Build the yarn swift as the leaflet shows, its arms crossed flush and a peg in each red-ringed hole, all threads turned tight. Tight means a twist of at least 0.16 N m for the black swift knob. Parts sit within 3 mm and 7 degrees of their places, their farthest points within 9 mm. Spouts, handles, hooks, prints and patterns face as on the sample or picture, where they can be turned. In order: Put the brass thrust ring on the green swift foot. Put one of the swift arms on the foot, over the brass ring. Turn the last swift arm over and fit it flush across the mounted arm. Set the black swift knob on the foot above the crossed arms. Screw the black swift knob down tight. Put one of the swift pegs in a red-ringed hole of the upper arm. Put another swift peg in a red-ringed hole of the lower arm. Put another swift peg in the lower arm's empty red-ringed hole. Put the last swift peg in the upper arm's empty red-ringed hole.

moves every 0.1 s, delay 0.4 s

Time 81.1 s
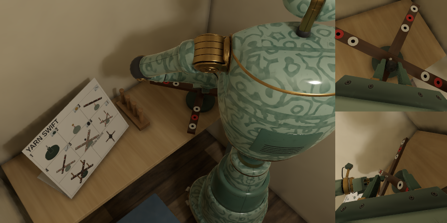C553 R586774500425523562558568545062e680737421 L545783502500585552600500501030e480709459

hold
hold
L499503499
L499506499
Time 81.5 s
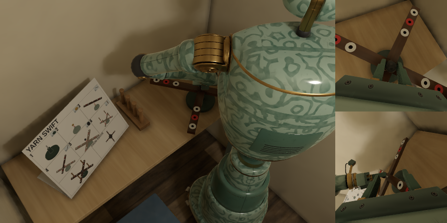C553 R586774500425523562558568545062e680737421 L544784506500585552600500501030e480709461

L499507499
L500506500
hold
L500501499
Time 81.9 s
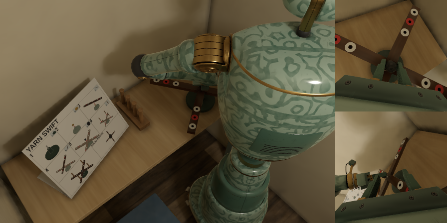C553 R586774500425523562558568545062e680737421 L544785506500585552600500501030e480709461

hold
hold
L500501499499500500516
hold
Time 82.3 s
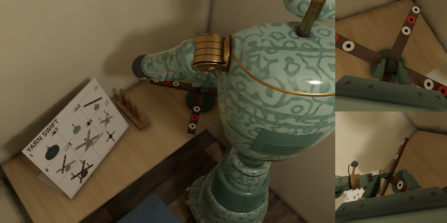C553 R586774500425523562558568545062e680737421 L544787506500585552600500501030e481710461

L500500500500500500500
hold
L500496499
L500490498
L500483496499500500500
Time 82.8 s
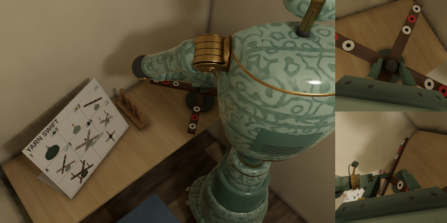C553 R586774500425523562558568545062e680737421 L544787505500586552600500501046e481710461

L500476495498500500500
R500500500 L500477496495500500500
L500483497491500500500
L500491499488500500500
